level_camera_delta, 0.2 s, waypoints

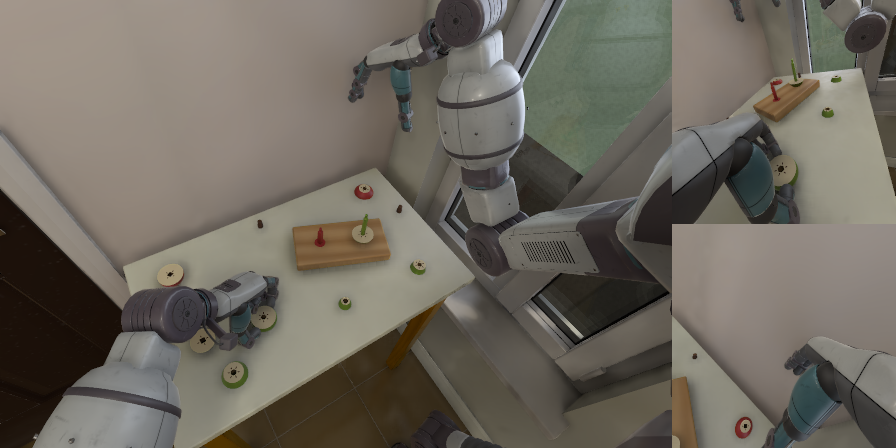R 123 445 653, 0 100 0, -72 0 69, 119, tips 21 -14 152, 30 130 154, 6 130 155. L -104 718 290, 26 96 -9, -34 0 -94, 29, tips 24 -24 136, 24 -92 136, 9 -54 85. Camera 723, 5 79 61, 100 -6 0

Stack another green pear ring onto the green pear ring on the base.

R500500500 L502491502500500500485t500495500i500505499m500500497
